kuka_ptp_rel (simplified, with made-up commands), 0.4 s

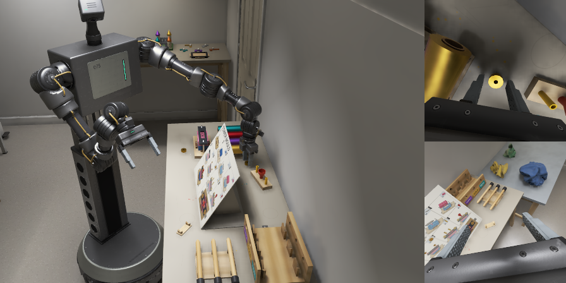R joints 26 -10 1 131 -34 -112 -150, 556 -199 1197, 73 -6 -68, -8 -100 0, 106. L joints 68 23 -89 22 -68 0 -27, 617 413 886, 0 0 -100, 90 -44 0, 45. Torso joints 911. Base. Camera 1453 -922 1968, -53 66 -53, 78 63 0

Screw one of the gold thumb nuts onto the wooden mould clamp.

R: PTP_REL {A1 0.05, A2 0.01, A3 -0.29, A4 0.01, A5 -0.20, A6 -0.17, A7 0.39}
L: PTP_REL {A1 -0.09, A2 -4.21, A3 -7.38, A4 -8.50, A5 1.91, A6 8.33, A7 -1.10}
